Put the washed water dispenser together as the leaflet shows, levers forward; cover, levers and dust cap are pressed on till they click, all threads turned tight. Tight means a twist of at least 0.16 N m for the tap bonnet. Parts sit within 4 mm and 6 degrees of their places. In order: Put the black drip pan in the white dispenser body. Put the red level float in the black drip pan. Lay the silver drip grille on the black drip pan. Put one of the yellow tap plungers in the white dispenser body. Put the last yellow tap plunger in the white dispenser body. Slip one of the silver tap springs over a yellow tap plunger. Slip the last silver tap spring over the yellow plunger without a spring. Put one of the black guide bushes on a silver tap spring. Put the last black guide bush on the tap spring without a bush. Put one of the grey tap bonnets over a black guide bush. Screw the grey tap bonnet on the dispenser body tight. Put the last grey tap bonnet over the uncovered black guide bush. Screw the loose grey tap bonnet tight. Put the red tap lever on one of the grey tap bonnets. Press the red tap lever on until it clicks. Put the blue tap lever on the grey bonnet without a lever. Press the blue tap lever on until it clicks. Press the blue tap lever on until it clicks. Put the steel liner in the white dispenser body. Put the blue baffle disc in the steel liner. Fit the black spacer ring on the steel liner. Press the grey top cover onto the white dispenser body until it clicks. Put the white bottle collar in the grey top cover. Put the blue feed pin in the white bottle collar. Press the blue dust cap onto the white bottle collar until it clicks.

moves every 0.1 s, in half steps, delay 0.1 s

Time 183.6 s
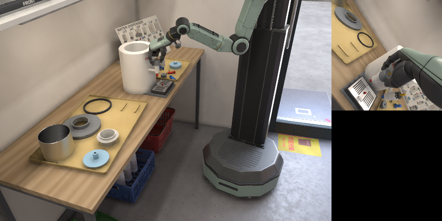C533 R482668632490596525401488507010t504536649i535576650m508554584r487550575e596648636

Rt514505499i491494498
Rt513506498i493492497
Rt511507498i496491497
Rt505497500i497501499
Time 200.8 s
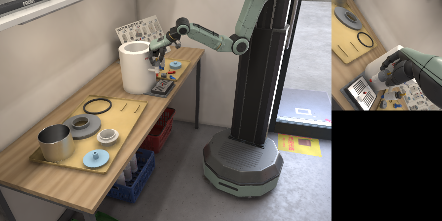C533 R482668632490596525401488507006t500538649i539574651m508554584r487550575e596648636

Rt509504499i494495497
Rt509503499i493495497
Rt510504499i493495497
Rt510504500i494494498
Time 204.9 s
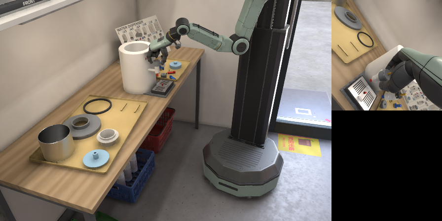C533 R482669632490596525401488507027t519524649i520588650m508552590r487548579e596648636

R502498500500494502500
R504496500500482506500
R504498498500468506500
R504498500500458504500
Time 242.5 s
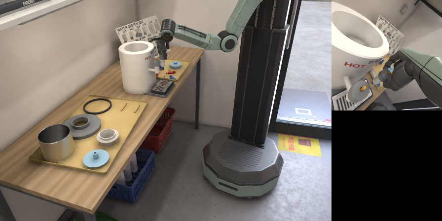C533 R490668654504599515477486596016t510532648i528580650m508554584r487550575e579642633

Rt507499500i496500499
Rt504497500i498503500
Rt503496500i500504500
Rt498497500i504503500
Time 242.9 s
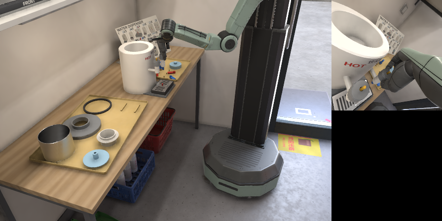C533 R490668654504599515477486596021t518529648i521583649m508554584r487550575e579642633

Rt489501500i511499500
Rt482506500i517494500
Rt482511500i517490500
Rt490510500i509491500
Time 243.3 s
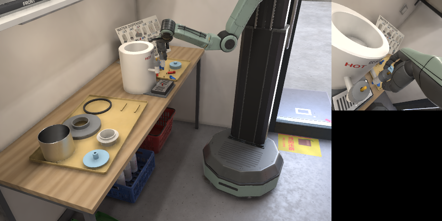C533 R490668653504599515478486596021t507528648i533583650m508554584r487550575e579642633

Rt500510500i501491499
Rt507510499i495491498
Rt508509499i494491498
Rt508505500i495494499
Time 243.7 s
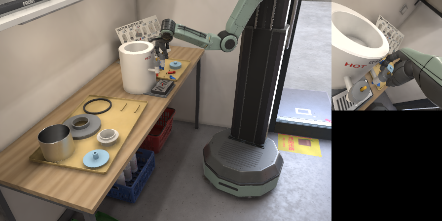C533 R490668653504599515478486596004t500540648i541573649m508554584r487550575e579642633

Rt508504500i494495498
Rt510503500i493496498
Rt511503499i492496497
Rt513503499i491496498
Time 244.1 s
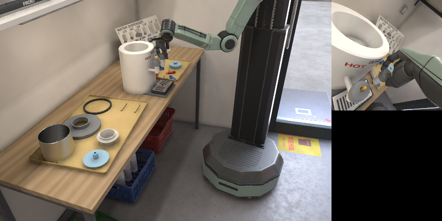C533 R490668654504599515478486596007t501538648i538574650m508554584r487550575e579642633

Rt514504499i491495498
Rt514506499i491494498
Rt513508498i493493497
hold
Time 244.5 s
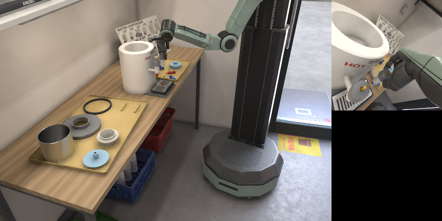C533 R490668654504599515477486596017t512531649i525581650m508554584r487550575e579642633

Rt505498500i498502500
Rt503495500i500504500
Rt501496500i502504500
Rt493499500i508501500
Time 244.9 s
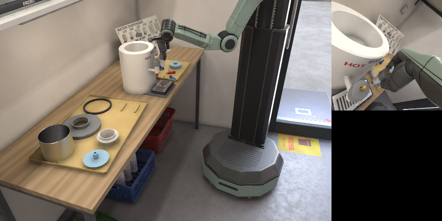C533 R490668654504599515478486596021t518528649i521584650m508554584r487550575e579642633

Rt484504500i515496500
Rt481509500i518491500
Rt487511500i513490500
Rt496510499i504491499
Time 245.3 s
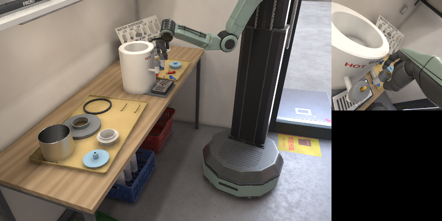C533 R490668653504599515478486596018t503530649i537581650m508554584r487550575e579642633

Rt504510499i496491498
Rt508510499i494491498
Rt508505501
R500500500t509504501i495495499
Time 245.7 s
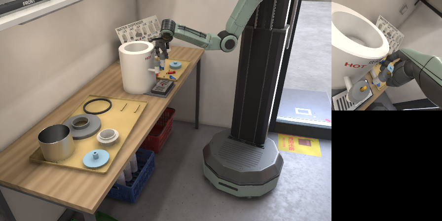C533 R490668653504599515478486596004t500540648i540572649m508554584r487550575e579642633

Rt509503500i493496498
Rt511503499i492496498
Rt512503499i491496498
Rt514504499i491496498
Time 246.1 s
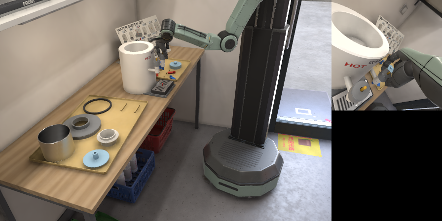C533 R490668653504599515477486596009t503537648i536576650m508554584r487550575e579642633

Rt514505498i491495497
Rt514507498i492493497
Rt512508498i494492497
Rt507499500i497500500
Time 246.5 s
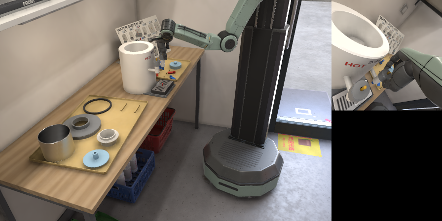C533 R490668653504599515477486596017t513531648i524581650m508554584r487550575e579642633

Rt504496500i499503500
Rt502496500i500504500
Rt496498500i505503500
Rt487502500i513499500
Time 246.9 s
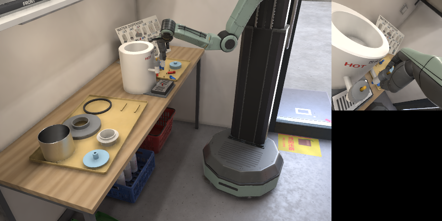C533 R490668654504599515478486596023t519527648i521584650m508554584r487550575e579642633

Rt481508500i518493500
Rt483511500i516490500
Rt492510500i507490499
Rt502510500i499491499
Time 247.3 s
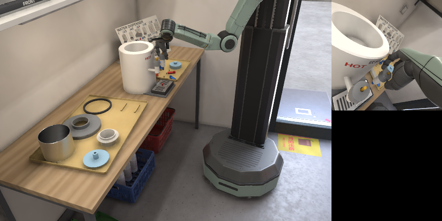C533 R490668654504599515478486596017t502531649i537581650m508554584r487550575e579642633

Rt508510499i494491498
Rt509506500
Ri495494498
R500500500t509504500i495495498
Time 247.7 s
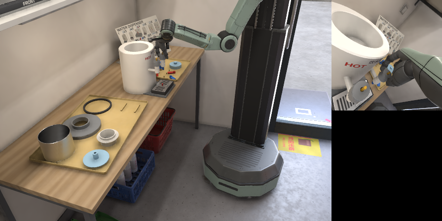C533 R490668653504599515478486596004t500540648i539573649m508554584r487550575e579642633

Rt510503499i493496498
Rt512503499i492496498
Rt513503499i491496498
Rt514505499i491495498
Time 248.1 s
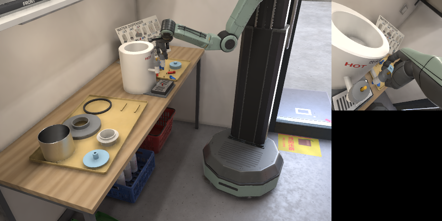C533 R490668654504599515477486596010t504536648i534577650m508554584r487550575e579642633

Rt514506498i492494497
Rt512508498i493493497
Rt508499500i495500499
Rt505498500i498502500
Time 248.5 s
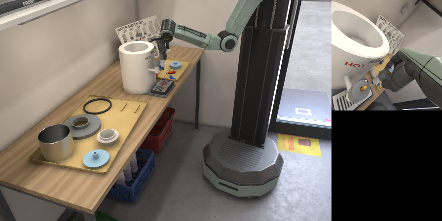C533 R490668653504599515477486596018t515531648i523581650m508554584r487550575e579642633

Rt503496500i499504500
Rt499497500i503503500
Rt491500500i510500500
Rt483505500i516495500
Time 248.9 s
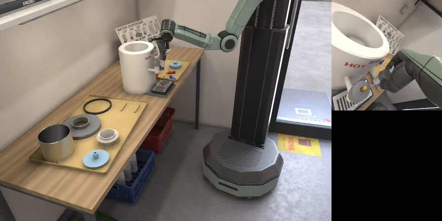C533 R490668654504599515478486596024t518527648i521585649m508554584r487550575e579642633

Rt481510500i517491500
Rt488511500i511491500
Rt498510500i502491499
Rt506510499i496491498
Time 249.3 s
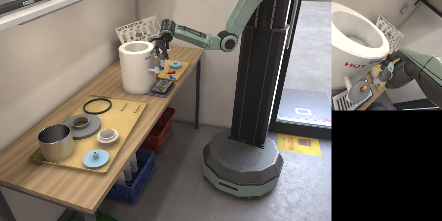C533 R490668653504599515478486596012t497534649i542577650m508554584r487550575e579642633

Rt508509499i494491498
Rt509505500i495494499
Rt509504500i495495498
Rt510503500i494496498
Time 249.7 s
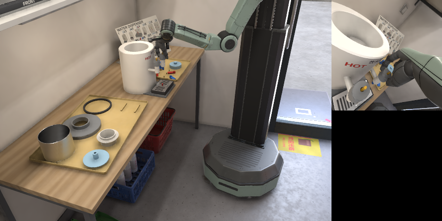C533 R490668654504599515478486596005t500540648i539573650m508554584r487550575e579642633

R500500500t511503499i493496498
Rt512503499i491496498
Rt514504499i491496498
Rt514506498i491494497
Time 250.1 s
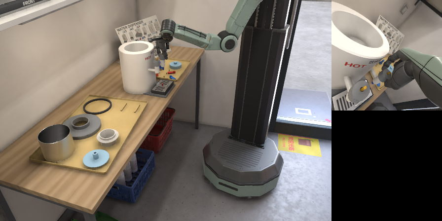C533 R490668654504599515477486596012t506535648i533578650m508554584r487550575e579642633

Rt513507498i493493497
Rt511508498i495492498
Rt506499500i497501500
Rt504496500i499504500
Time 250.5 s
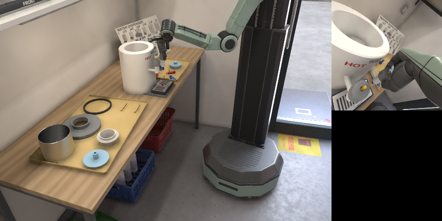C533 R490668654504599515477486596018t515530648i523581650m508554584r487550575e579642633

Rt501496500i500504500
Rt494499500i507502500
Rt485503500i514497500
Rt481509500i518492500
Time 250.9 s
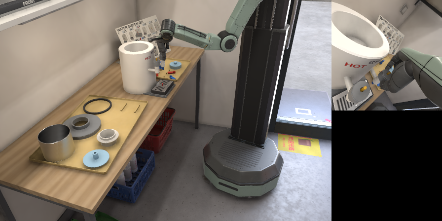C533 R490668654504599515478486596024t517526648i523585650m508554584r487550575e579642633

Rt484510500i514491500
Rt494510500i505491499
Rt504510499i498491498
Rt508510499i494490498
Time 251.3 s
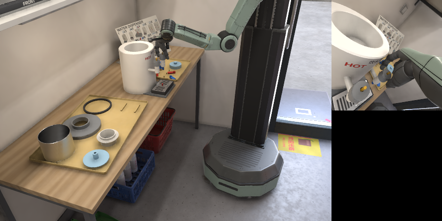C533 R490668654504599515478486596009t497536649i542575650m508554584r487550575e579642633

Rt509506500i495493499
R500500500t508504500i495494498
Rt509504500i494495498
Rt510503500i492496498
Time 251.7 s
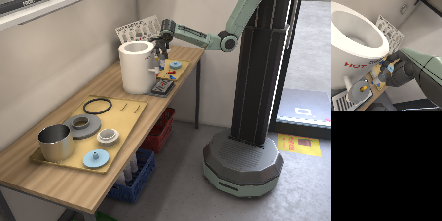C533 R490668654504599515478486596005t501539648i539573650m508554584r487550575e579642633

Rt512503499i491496498
Rt513504498i491496497
Rt514505498i491495497
Rt513506498i492493497
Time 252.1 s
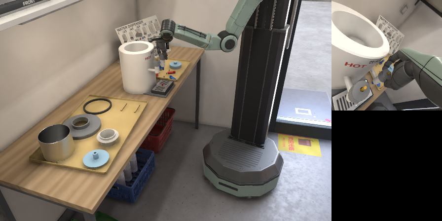C533 R490668654504599515477486596013t507534648i531579650m508554584r487550575e579642633

Rt512508499i494492498
Rt507499500i496501500
Rt505497500i499503500
Rt503496500i500504500
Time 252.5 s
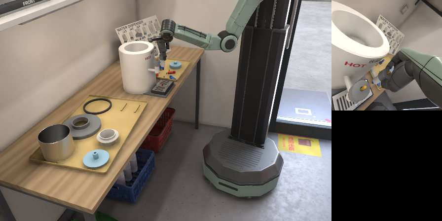C533 R490668653504599515477486596019t517530648i521582650m508554584r487550575e579642633

Rt497498500i504503500
Rt488501500i511500500
Rt482506500i517494500
Rt482510500i516490500
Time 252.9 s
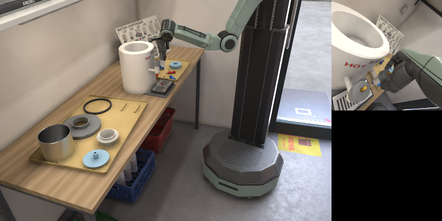C533 R490668654504599515478486596024t517526648i524585650m508554584r487550575e579642633

Rt490510500i509490500
Rt500510500i501491499
Rt507510500i495491498
Rt508509499i494491497
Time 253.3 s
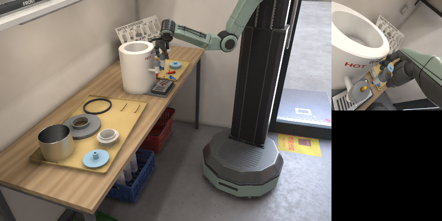C533 R490668654504599515478486596007t498538649i541573650m508554584r487550575e579642633

Rt508505500i495494498
Rt509504500i494495498
Rt510503500i493496498
Rt512503499i492496498
